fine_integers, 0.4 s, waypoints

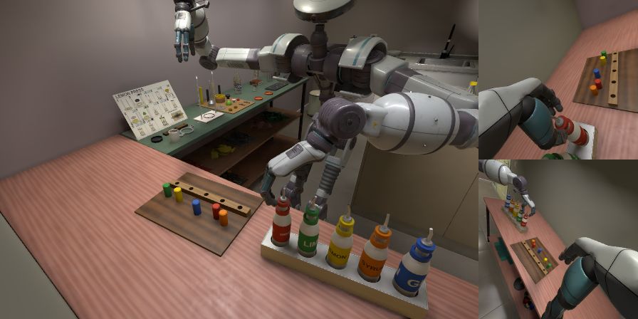R 539 -363 516, 0 0 -100, 74 68 0, 119, tips 21 -14 152, 30 130 154, 6 130 155. L 705 333 235, 1 -1 -100, -88 47 -1, 41, tips 21 -27 153, 33 -88 155, 9 -89 154. Base. Camera 1130 661 677, -55 -66 -52, -75 66 -4
53875,-36314,51619,12648,28751,-2,11900,2129,-1361,15190,2993,12960,15360,577,13027,15451,70532,33251,23480,-16154,26923,-178,4127,2112,-2713,15267,3325,-8840,15465,895,-8920,15411,0,0,0

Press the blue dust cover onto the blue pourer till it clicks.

53852,-36358,51610,12648,28751,1,11900,2125,-1353,15192,2996,12954,15362,572,13023,15453,70700,32395,30219,-16153,26924,-163,4039,2115,-2763,15269,3318,-8820,15468,898,-8808,15416,14,3,1
